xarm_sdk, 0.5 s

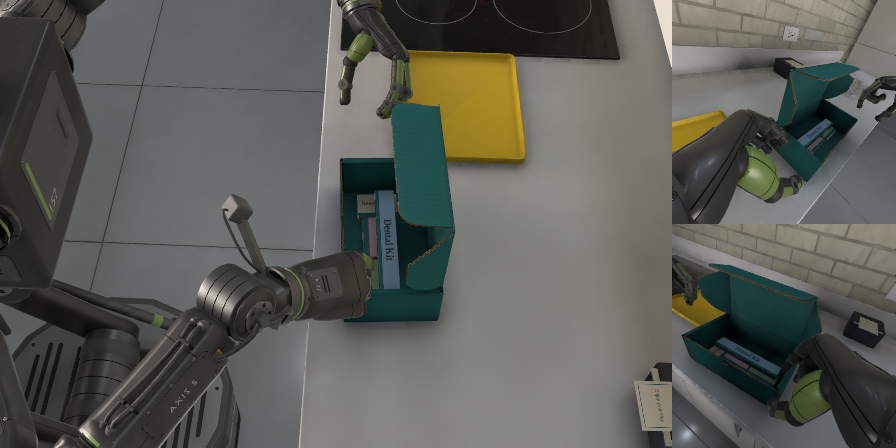R 485 -142 118, 2 47 -88, 96 24 15, 26, tips 15 18 124, 15 75 125, 7 44 74, -10 41 66, -21 39 60. L 511 165 119, -29 -72 -64, -91 40 -4, 46, tips 15 -17 124, 21 -77 126, 4 -78 125, -13 -78 122, -28 -80 109. Base. Camera 506 -711 1023, -2 58 -81, 100 5 0
right.set_servo_cartesian([485.2, -142.0, 118.2, 170.4, -26.5, 108.3])
right.set_gripper_position(232)
right.move_thumb(14.7, 18.3, 124.4)
right.move_index(14.7, 75.5, 125.1)
right.move_middle(6.6, 43.6, 73.8)
right.move_ring(-10.2, 40.7, 65.5)
right.move_little(-21.2, 39.2, 59.6)
left.set_servo_cartesian([511.4, 165.3, 118.8, -176.3, -50.3, -116.6])
left.set_gripper_position(404)
left.move_thumb(14.8, -17.0, 124.4)
left.move_index(20.9, -77.3, 125.5)
left.move_middle(4.0, -78.0, 125.3)
left.move_ring(-12.7, -78.1, 122.1)
left.move_little(-27.5, -80.5, 109.4)
base.move(0.0, 0.0, 0.0)

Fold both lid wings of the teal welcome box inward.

right.set_servo_cartesian([572.9, -184.4, 146.2, 174.7, -47.8, 116.0])
right.set_gripper_position(233)
right.move_thumb(14.8, 18.1, 124.4)
right.move_middle(6.6, 43.7, 73.0)
right.move_ring(-10.2, 40.7, 64.9)
right.move_little(-20.8, 39.3, 59.9)
left.set_servo_cartesian([583.5, 154.8, 149.2, -175.2, -53.8, -113.9])
left.set_gripper_position(414)
left.move_thumb(14.9, -16.2, 124.4)
left.move_index(20.9, -77.6, 125.6)
left.move_middle(4.1, -78.3, 125.3)
left.move_ring(-12.8, -77.9, 122.1)
left.move_little(-27.5, -80.9, 109.4)
base.move(0.0, -0.1, 0.0)
